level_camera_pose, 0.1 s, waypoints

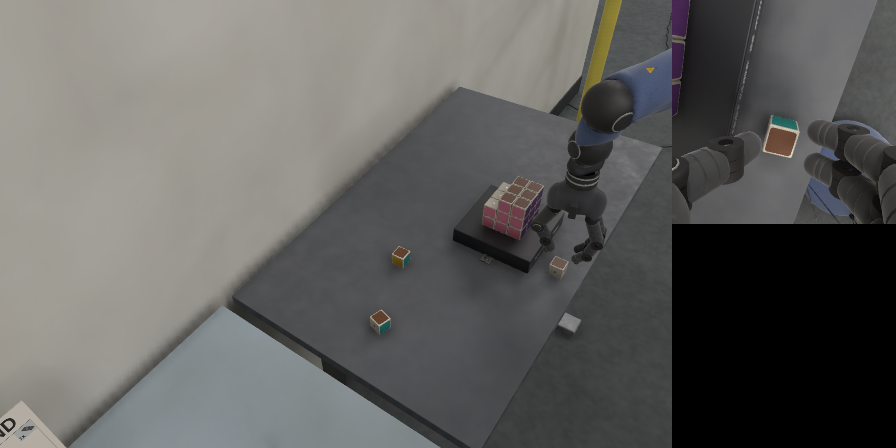R 419 942 858, 0 100 -5, 90 -2 -44, 36, tips 0 -30 176, 15 28 178, -15 28 178. Base. Camera 1013, -6 70 72, 100 8 0
R605735464500600495590498456036t500500500i500500500m500500500 B500500500

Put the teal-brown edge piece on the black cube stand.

R605739465500600495590498456036i500501500
